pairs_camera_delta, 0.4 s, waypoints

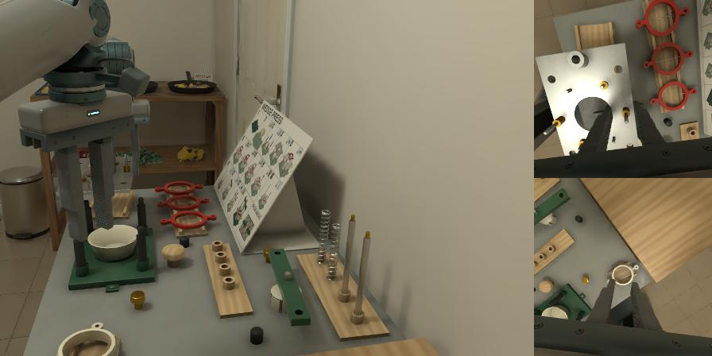R -231 61 613, -4 94 35, -52 28 -81, 31. L -336 -16 1101, -3 94 35, 98 -4 20, 40. Base. Camera 1326, 4 -94 -35

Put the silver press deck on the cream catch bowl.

R: position x=+0 y=+0 z=+0 rotation rx=+0.0 ry=+0.0 rz=+0.0 | L: position x=+22 y=+34 z=-115 rotation rx=-0.1 ry=-2.2 rz=-0.1 grip=-12 | base forward=+0 left=+0 turn_left=+0.0
